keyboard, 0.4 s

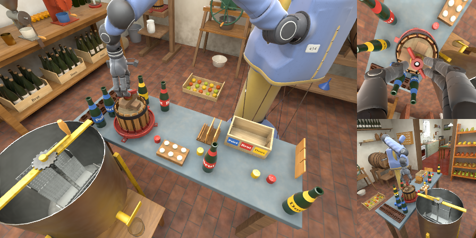R -251 542 668, 1 100 0, -4 0 -100, 36, tips 0 -30 176, 15 26 177, -15 30 178. Base. Camera 824, 1 75 66, 100 -1 0

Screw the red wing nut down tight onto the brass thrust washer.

> r79 z21 thumb 0 -1 0 index 0 1 0
